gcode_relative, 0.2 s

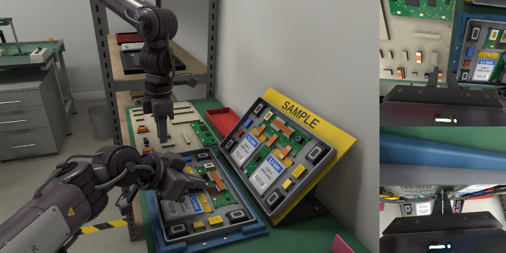R 498 58 16, 78 25 -57, -30 95 2, 3. L 452 234 44, 0 0 -100, 0 -100 0, 21. Base. Camera 358 -368 399, 24 85 -47, 96 -28 0

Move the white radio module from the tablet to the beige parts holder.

T1 G91 G1 X0.0 Y0.0 Z0.0 A0.0 B0.0 C0.0 S6.2
T2 G91 G1 X29.1 Y-34.3 Z1.1
